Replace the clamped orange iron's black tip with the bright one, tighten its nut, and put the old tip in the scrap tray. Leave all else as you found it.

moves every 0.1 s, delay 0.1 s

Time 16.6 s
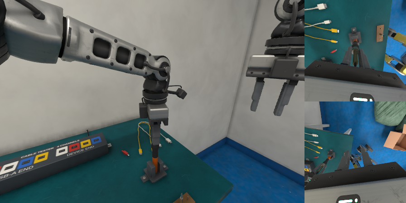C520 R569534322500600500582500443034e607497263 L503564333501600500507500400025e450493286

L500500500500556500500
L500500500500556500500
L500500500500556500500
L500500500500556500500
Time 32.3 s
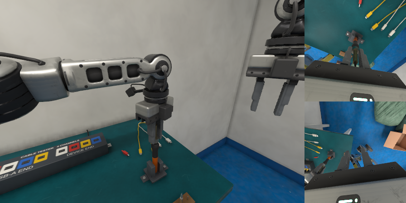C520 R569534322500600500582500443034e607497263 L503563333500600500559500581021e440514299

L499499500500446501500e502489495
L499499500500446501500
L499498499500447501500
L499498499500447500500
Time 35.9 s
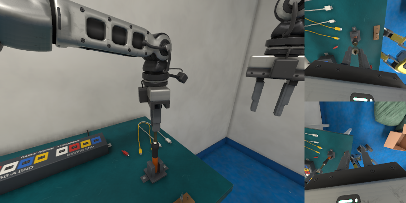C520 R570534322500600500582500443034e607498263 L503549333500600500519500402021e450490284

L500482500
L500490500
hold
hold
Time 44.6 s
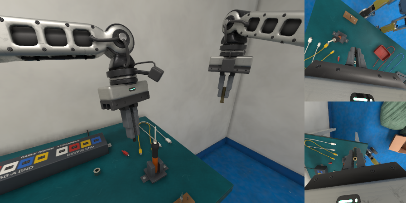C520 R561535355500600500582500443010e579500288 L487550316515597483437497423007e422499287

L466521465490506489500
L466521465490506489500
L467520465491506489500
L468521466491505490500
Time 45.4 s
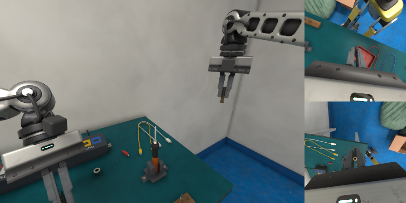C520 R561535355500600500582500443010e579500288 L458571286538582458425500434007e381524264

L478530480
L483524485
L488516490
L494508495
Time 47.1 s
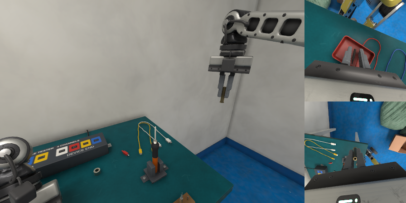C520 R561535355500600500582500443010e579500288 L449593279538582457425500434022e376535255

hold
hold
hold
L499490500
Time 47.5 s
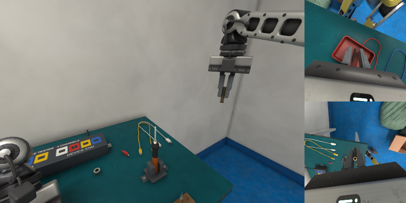C520 R561535355500600500582500443010e579500288 L449593278538582457425500434022e375535255

L500478500
L501467500
L503461501e502486500
L514463506501499503500
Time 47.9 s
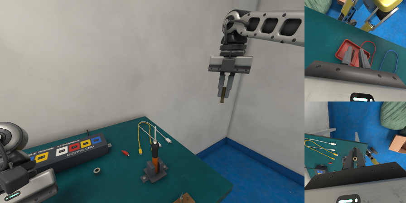C520 R561535355500600500582500443010e579500288 L450583278538582457425500434022e375533254

L528472511504498506518
L540485515506497508500
L546497518507496509500
L548502520507495509500
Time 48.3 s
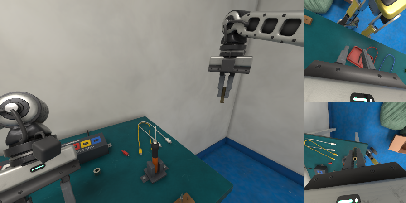C520 R561535355500600500582500443010e579500288 L463573284531588464427497431040e382523264

L549503520507495509500e547471540
L549502520508495509500e552471535
L549502520509494508500e557475530
L549502520509494508500e558478524
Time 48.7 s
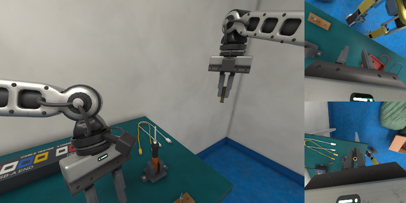C520 R561535355500600500582500443010e579500288 L483573292520595476433495426040e402511282

L549502520509495508500e561481520
L549502520509495508500e563485515
L549502521509495508500e564488509
L547503520509495508500
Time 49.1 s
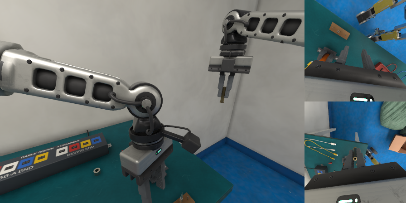C520 R561535355500600500582500443010e579500288 L505574301509599489440497420040e428502291

L543504519509495507500
L528511513506497504500
L512516506
L502512502501499500500
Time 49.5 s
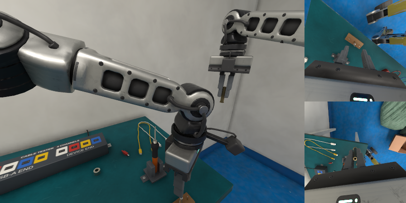C520 R561535355500600500582500443010e579500288 L520579307500600499444499417040e453502293

hold
hold
hold
hold
hold
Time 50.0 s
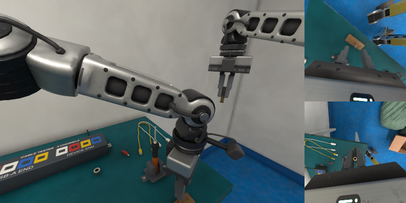C520 R561535355500600500582500443010e579500288 L520580307500600500445500417040e453502293

L500509501500500500484
L500519501
L499524500
L499523500
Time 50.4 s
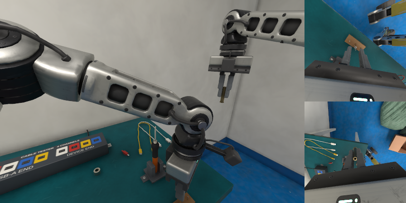C520 R561535355500600500582500443010e579500288 L520585307500600500445500417024e454504294

L499519500
L500514499
L500508500
hold
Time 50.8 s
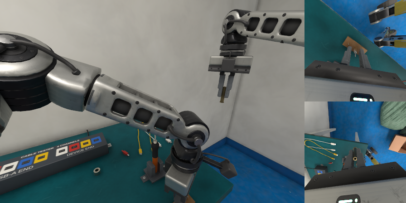C520 R561535355500600500582500443010e579500288 L519592307500600500445500417024e455507295

hold
L500499500500500500476
hold
hold
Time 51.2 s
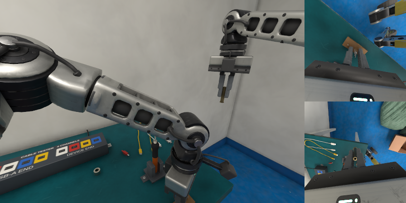C520 R561535355500600500582500443010e579500288 L520592307500600500445500417007e455507296

L500500500
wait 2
L500494500
L500485500
L499473502
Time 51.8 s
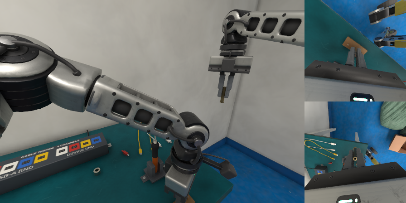C520 R561535355500600500582500443010e579500288 L519592307500600500445500417007e455507295

L497464506501500501500
L494457509501500502500
L492454512501500503500
L492452514502500503500
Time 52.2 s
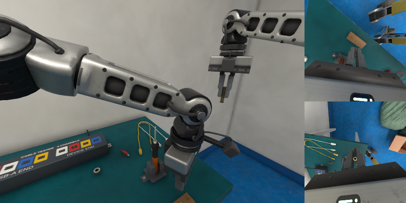C520 R561535355500600500582500443010e579500288 L518574310498600501445500417007e451499291

L492452514502500503500
L492452513502500503500
L491453514502500503500
L490455516502500503500
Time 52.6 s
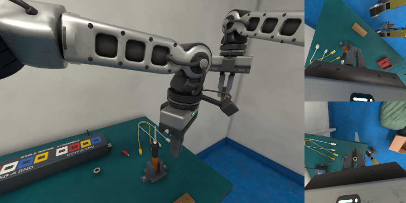C520 R561535355500600500582500443010e579500288 L515556315495600504445500417007e450495288

L487460520503500504500
L483475528504500506500
L480491533504500507500
L483506528503500505500
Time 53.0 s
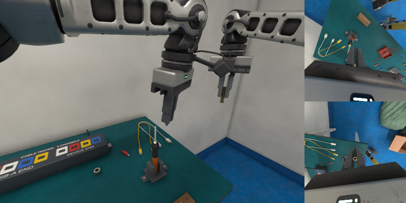C520 R561535355500600500582500443010e579500288 L509540324489599508445500417007e452492285

L488513519503500503500
L494515510502500502500
L498514503
L500509500
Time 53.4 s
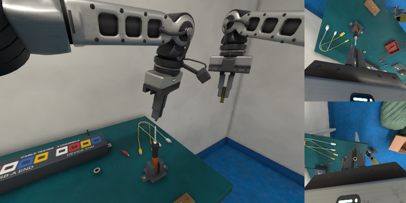C520 R561535355500600500582500443010e579500288 L503544333483598511445500417007e452495288

hold
hold
L501503499
L501506499
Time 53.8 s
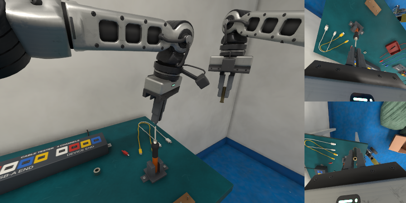C520 R561535355500600500582500443010e579500288 L503546333483598511445500417007e452495288

L500506500
L500504500
hold
L499500501
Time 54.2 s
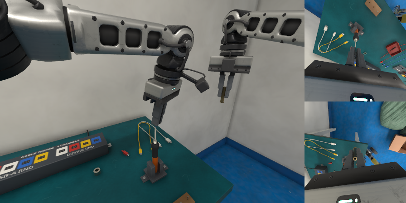C520 R561535355500600500582500443010e579500288 L503548333483598511445500417007e452496288

L498500502500500499500
L498501502499500498500
L498501501497500495500
L498502501495500492500
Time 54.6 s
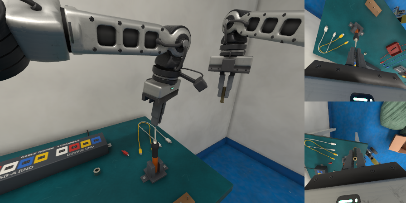C520 R561535355500600500582500443010e579500288 L503548333485598510444500417007e451496289

L499503501494500491500
L500503500494500492500
L500502500496500494500
L500501500497500496500
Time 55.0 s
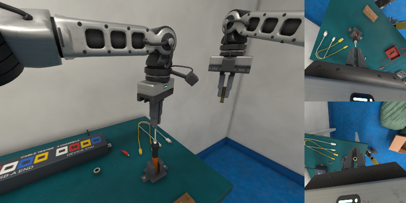C520 R561535355500600500582500443010e579500288 L503549334498600501445500417007e445499291

hold
hold
hold
L500505500
L500510500
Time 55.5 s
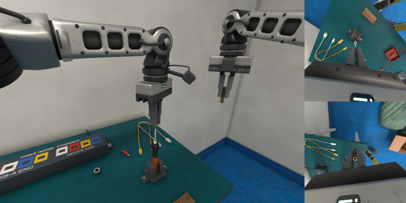C520 R561535355500600500582500443010e579500288 L503549334500600500445500417007e444499292

L500513500
L500511500
L500507500
hold
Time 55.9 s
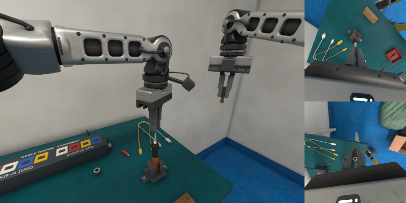C520 R561535355500600500582500443010e579500288 L503554333500600500445500417007e444501293

hold
L500500500500500500523
hold
hold
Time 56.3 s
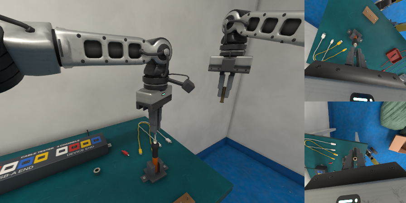C520 R561535355500600500582500443010e579500288 L503555333500600500445500417023e443501293

hold
L500498500
L500490500
L499479500
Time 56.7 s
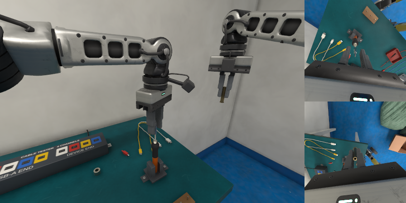C520 R561535355500600500582500443010e579500288 L503554333500600500445500417030e443501293

L493471500500499500500
L484469500500497500520
R497500499 L468480500500493500500
R493500497 L455495500500490500500
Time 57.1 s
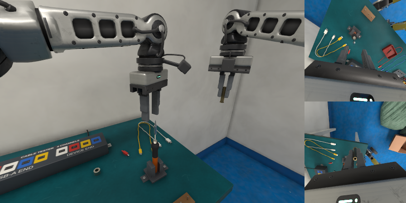C520 R561535355500600500582500443010e579500288 L495542333500600500449500414050e439497289

R481499493501500499500 L449508500500489500500e457497489
R469499488502500499500 L452516500500489500500
R458499484502500499500e493486492 L459526499500490500500
R453499483502500499500 L464536500500492500500
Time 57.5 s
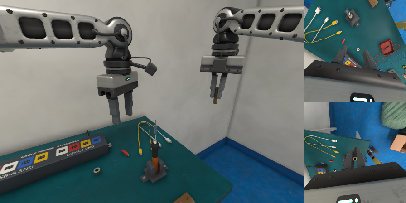C520 R551534351501600502582500443010e579498287 L477546333500600500462501408050e425496286

R451499482502500498500 L469542500500493500500
R451499482502500498500 L472544500500494500500
R451498482502500499500 L473544500500494500500
R451498482502500499500 L474544500499494500500
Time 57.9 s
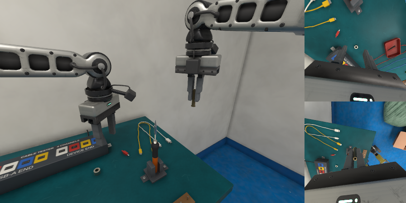C520 R528534342505600506582499443010e570492285 L462567333501600500473501404050e410504284

R451499481503499499500e472490496 L476540500500495500500
R452500482503500499500e470491495 L479535500500495501500
R457504484502500499500e473495498 L486524499
R466510488501500499500e479498500 L492514500500498500500
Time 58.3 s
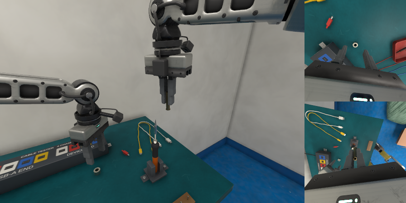C520 R509534335507599509582500443010e561489283 L454581333500600500479500402050e405510284

R481516493
R494519497 L499501500
R500518500
R500515500
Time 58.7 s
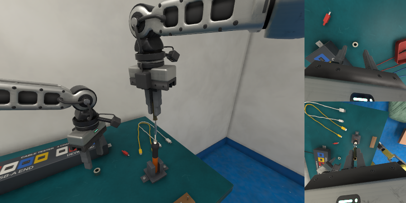C520 R502541333507599510582499443010e556489284 L453583333500600500480500402050e403511283

R500509499
hold
hold
hold
R500502500 L500507500500500500486
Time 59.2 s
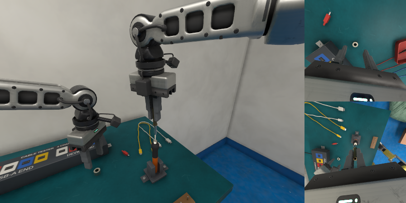C520 R502544333507599510582500443010e557490285 L453583333500600500480500402050e403511283

R500504500501500500500 L500514500
R500504501 L500520500
R500502501 L500522500
R500501501 L500519500
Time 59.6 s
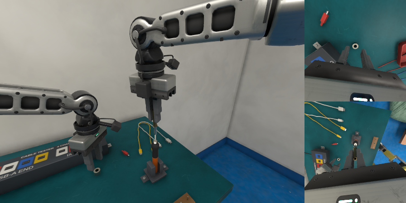C520 R502545333507599511582500443010e557490285 L453588333500600500480500402036e403513285

R501501501 L500515499
R502501502 L500512500
R501501502499500501500 L500511500500500500494
R501501502497500502500
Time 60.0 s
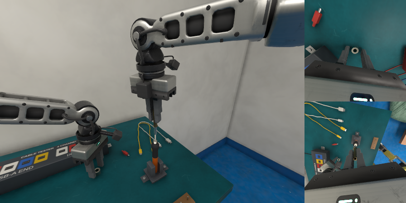C520 R503546333507599510582500443010e557491285 L453596333500600500480500402034e404517287

R501502501496500503500 L500502500500500500470
R501502501495500503500
R500502501495500503500
R500502500496500503500
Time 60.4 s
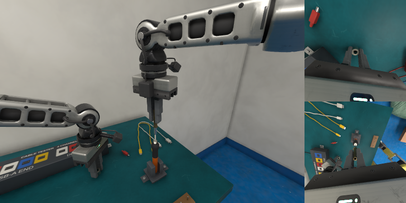C520 R503546333503600504582500443010e558493287 L453597333500600500480500402019e404517287

hold
R500501500
hold
hold
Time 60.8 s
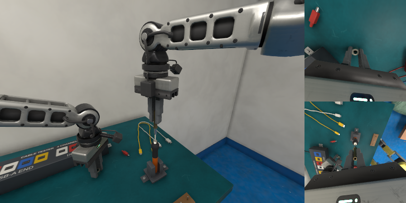C520 R503547333500600501582500443010e559494288 L453597333500600500480500402019e404517287

hold
R500506500
R500513500
R500518500
R500518500
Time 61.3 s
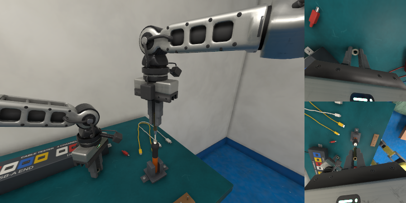C520 R503550333500600501582500443010e559495289 L453597333500600500480500402019e404517287

R500516500
R500514500e500502501
R500510500
R500507500500500500520
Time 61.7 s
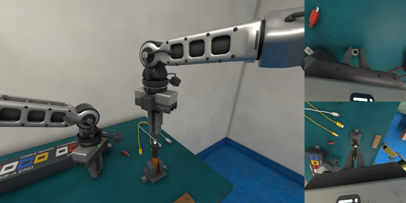C520 R503557333500600501582500443010e560497290 L453597333500600500480500402019e404517287

R500504500
hold
hold
R500498500
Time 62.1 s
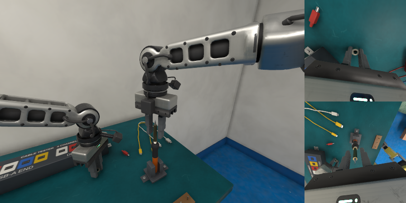C520 R503559333501600501582500443030e560497290 L453597333500600500480500402019e404517287

R500491500
R500481500 L500499500
R500470500 L500492500
R502463500 L502482500
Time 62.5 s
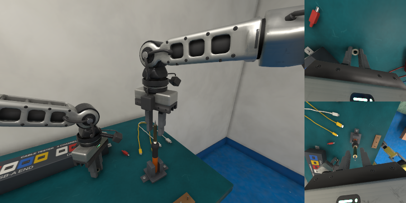C520 R503555333500600501582500443030e560496289 L453597333500600500480500402019e404517287

R510463498 L508468500500498500500
R522469496e513488488 L515458500500495500500
R536481494e528489487 L521453500500494500500
R546491492e540493486 L523452500500493500500
